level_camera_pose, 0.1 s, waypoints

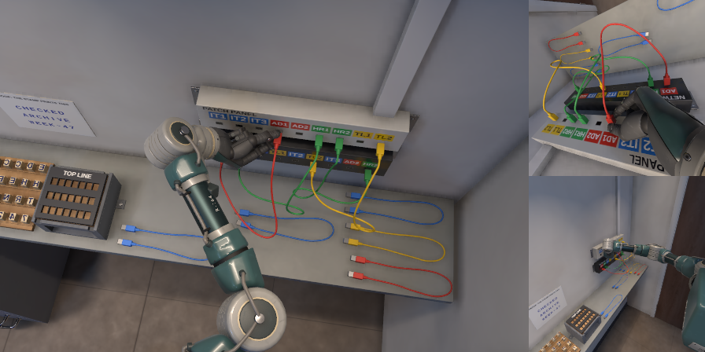R 17 893 446, 90 7 44, -6 100 -4, 4, tips 16 33 126, 17 59 127, 7 45 63, -10 43 56, -22 42 51. Base. Camera 2076, 0 93 38, 100 0 0
R504723362590507544494600496004t500500500i500500500m500500500r500500500l500500500 B500500500

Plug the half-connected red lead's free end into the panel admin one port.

R505723361583507555495600495008t500495500i499505500m500500501r500500501
